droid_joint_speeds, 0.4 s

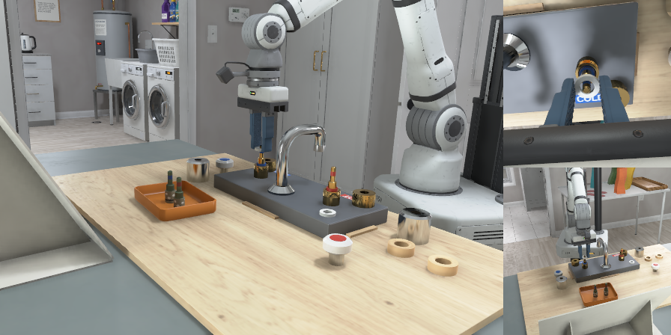R joints -13 18 104 0 59 -11, 535 115 912, -1 0 -100, 41 -91 -1, 26. Torso joints 359. Camera 765 1055 1117, -21 -94 -26, -98 21 3

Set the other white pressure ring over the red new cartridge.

[0.00, 0.08, 0.08, 0.00, -0.15, 0.00, 1.00, 0.000]
